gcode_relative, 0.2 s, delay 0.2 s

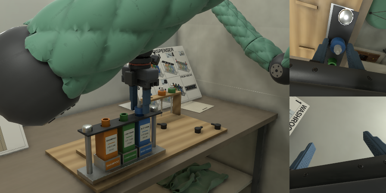R 937 -289 467, 60 76 -25, -18 44 88, 110. L 611 185 171, -1 0 -100, -100 1 1, 41. Base. Camera 7 753 444, 69 -67 -28, -70 -72 0

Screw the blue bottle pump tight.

T2 G91 G1 X0.0 Y0.0 Z0.0 A-0.1 B0.1 C0.3 S0.8
